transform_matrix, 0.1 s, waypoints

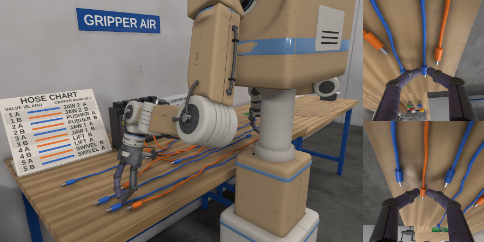R 231 -338 32, 1 -34 -94, 100 4 0, 10, tips 0 -15 145, 0 12 144. L 224 438 33, 1 34 -94, -100 5 1, 10, tips 0 14 144, 0 -12 145. Base. Camera -349 735 416, 70 -66 -27, -69 -72 -3
right matrix: -0.038 0.999 0.009 0.231 0.941 0.039 -0.336 -0.338 -0.336 -0.004 -0.942 0.032; gripper: 0.010; thumb: 0.000 -0.015 0.145; index: 0.000 0.012 0.144
left matrix: -0.047 -0.999 0.011 0.224 -0.940 0.048 0.337 0.438 -0.337 0.006 -0.941 0.033; gripper: 0.010; thumb: 0.000 0.014 0.144; index: 0.000 -0.012 0.145
base: 0.000 0.000 0.000

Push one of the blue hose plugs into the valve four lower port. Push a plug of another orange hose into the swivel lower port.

right matrix: -0.042 0.999 0.014 0.232 0.931 0.044 -0.363 -0.337 -0.363 -0.002 -0.932 0.020; gripper: 0.011; thumb: 0.000 -0.018 0.146; index: 0.000 0.017 0.146
left matrix: -0.053 -0.998 0.020 0.224 -0.925 0.056 0.377 0.435 -0.377 0.001 -0.926 0.019; gripper: 0.011; thumb: 0.000 0.017 0.146; index: 0.000 -0.017 0.147
